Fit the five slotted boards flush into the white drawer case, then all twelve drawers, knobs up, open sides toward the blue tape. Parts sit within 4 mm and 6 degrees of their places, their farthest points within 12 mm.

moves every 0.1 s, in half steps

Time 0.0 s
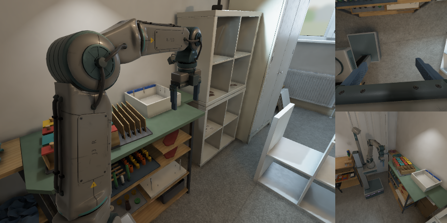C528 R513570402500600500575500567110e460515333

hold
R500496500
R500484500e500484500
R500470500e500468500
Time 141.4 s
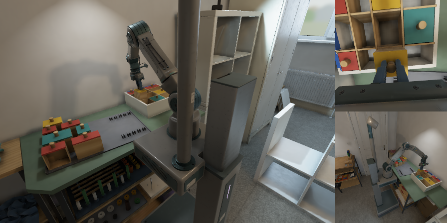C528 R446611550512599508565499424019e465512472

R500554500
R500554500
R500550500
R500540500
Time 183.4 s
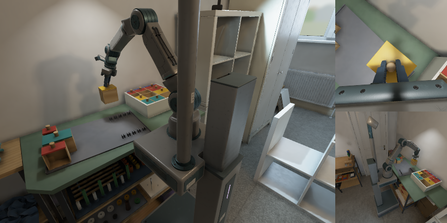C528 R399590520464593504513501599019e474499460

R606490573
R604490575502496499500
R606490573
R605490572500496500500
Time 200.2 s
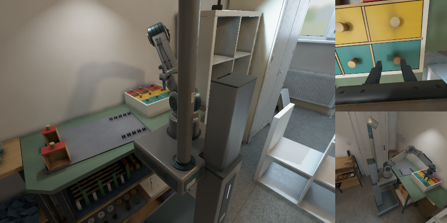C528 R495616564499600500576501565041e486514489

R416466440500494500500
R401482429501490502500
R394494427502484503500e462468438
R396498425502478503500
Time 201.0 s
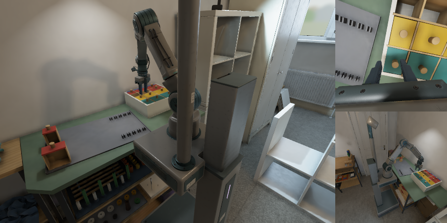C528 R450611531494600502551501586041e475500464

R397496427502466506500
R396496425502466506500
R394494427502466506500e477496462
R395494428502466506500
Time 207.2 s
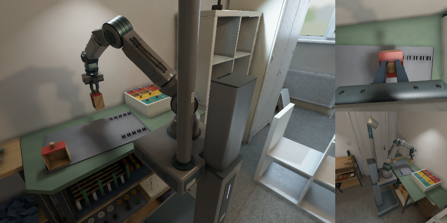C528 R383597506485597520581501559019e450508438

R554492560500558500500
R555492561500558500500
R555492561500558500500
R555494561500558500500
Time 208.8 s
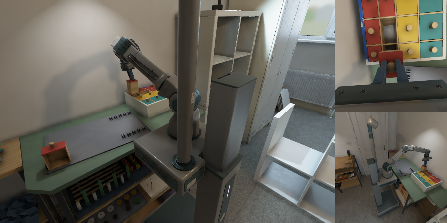C528 R432595563518597514565499424019e448529471

R516518518
R505512506
hold
hold
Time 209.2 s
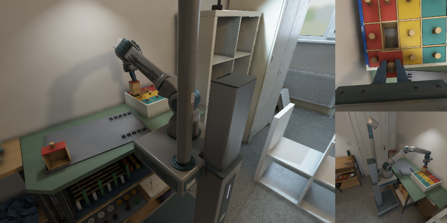C528 R434598565518597515565499424019e448531473

hold
R500508500
R500518500502502499500
R500524500e489512495
R499524498e489512495
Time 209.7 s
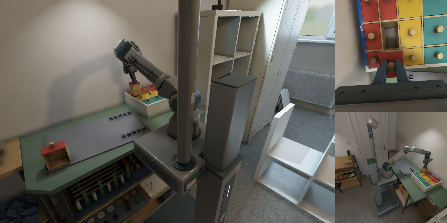C528 R434601565519597515564500423019e447532473

R500526500e493510498
R503530500e494510499
R502538499e493514500
R500542500e494516502
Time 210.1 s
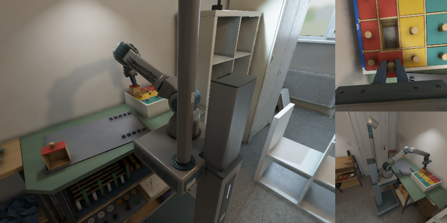C528 R434608565519597515564500423019e446535473

R500548500e492520503
R500554500e491522504
R500556500e491524504
R500550500e492524506
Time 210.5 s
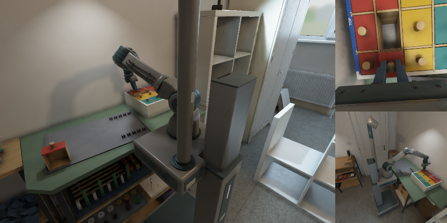C528 R434618565519597515564499423019e444539474

R502540499
R500526500
R500518500
R500512500
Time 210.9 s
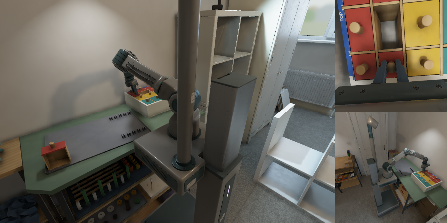C528 R434626565519597515564499423019e443543475

hold
hold
R498502501498500501523
hold
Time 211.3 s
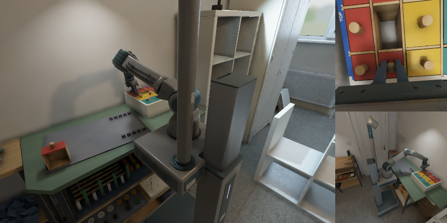C528 R434626565519597515564500423024e443543475

R500502500
hold
hold
hold
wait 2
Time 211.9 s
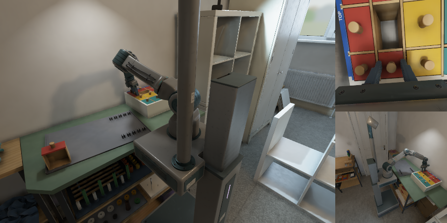C528 R434626565518597515564499423042e443543475

R500482500
R499464498
R493446488
R487440469500498500500
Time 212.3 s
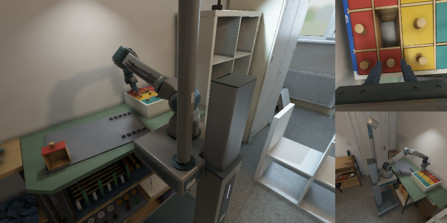C528 R433618563518597515564500423042e444539473

R473446440500494500500
R460460415500488500500
R452478401500476500500
R451492400498464501500e490448413
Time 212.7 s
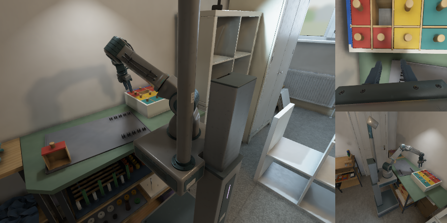C528 R426611548516597517572500430042e441527458

R456500406497454502500e502452424
R459500414496448501500
R461500420496446501500
R462500424494444502500
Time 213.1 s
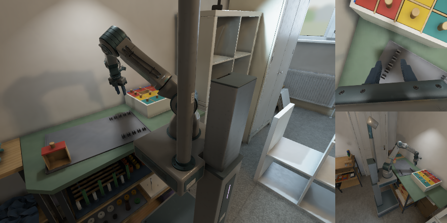C528 R416611526507598519594500467042e443517443

R462502424493444500500
R462502424494444499500
R462502424496444501500
R463500423496446501500
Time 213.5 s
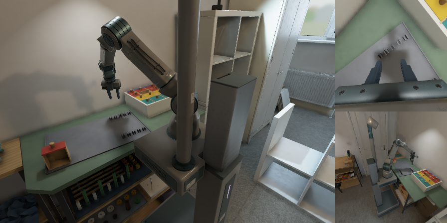C528 R408611509498598517600500509042e449509437

R464500424494446499500
R463502423493444498500
R462502421495444496500
R462500421496444498500e510486480
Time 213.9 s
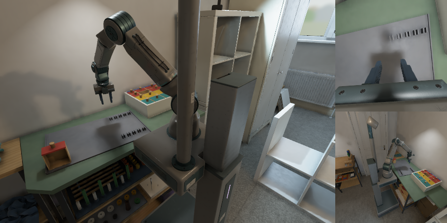C528 R401611495494599513590500544042e453504434

R465500422496444498500
R465502422496444498500
R463502423495444496500
R466500423495444496500
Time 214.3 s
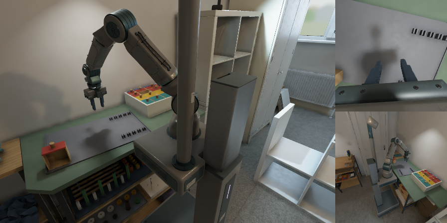C528 R392611476492599506560500580042e455502431

R465500422496446495500
R466500423498446497500
R465502422498444497500
R466500423498444497500
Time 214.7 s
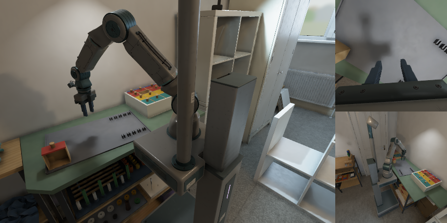C528 R385611459493600501522500598042e455502428

R466500423499444496500
R465500422499444496500
R465502422499444496500e482516479
R466502420501444494500
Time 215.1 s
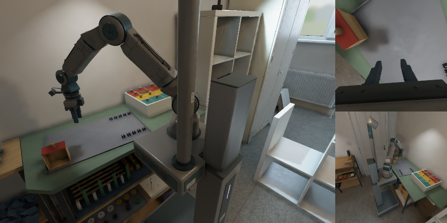C528 R378611442496600499480501598042e452504425

R462500414501446494500
R459500406499452496500
R455500402500462497500
R455502399502470499500
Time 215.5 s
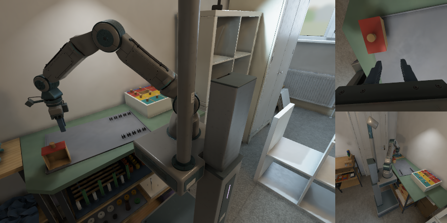C528 R369611422499600499449501586042e447509419

R460508408500482500500
R468512429
R480516455
R488518477500500500500
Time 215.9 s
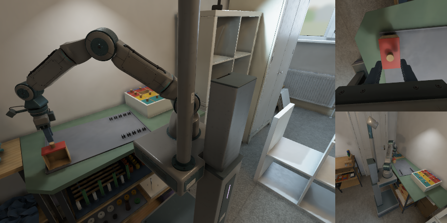C528 R363614408500600499445501583042e442515413

R496512491
hold
hold
hold
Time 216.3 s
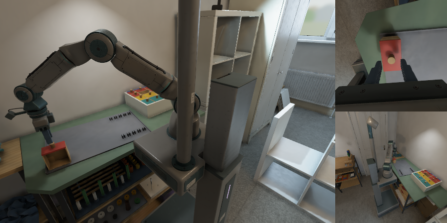C528 R363615407500600499445501583042e441517412

hold
hold
R501510502
R501524502
R500536500500502500500
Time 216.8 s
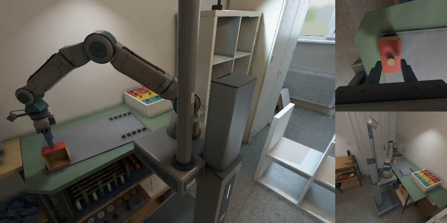C528 R363618408500600499445501583042e440518412

R500540500500502500492
R500534500
R501524502
hold
